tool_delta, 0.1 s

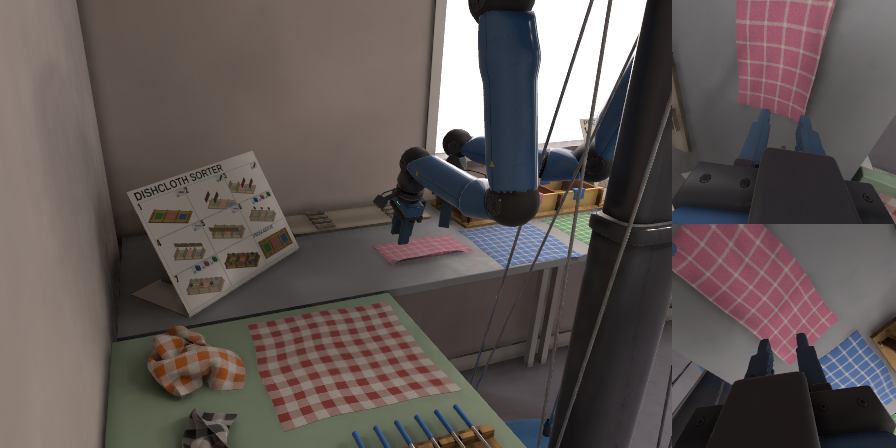R 302 538 1345, -4 99 13, 24 -11 96, 30. L 171 552 1272, -9 96 27, 32 28 -90, 33. Base. Camera 629, 0 38 93, 100 0 0

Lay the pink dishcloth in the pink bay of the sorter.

R506500500501499515503 L491497498496501500500 B500500500
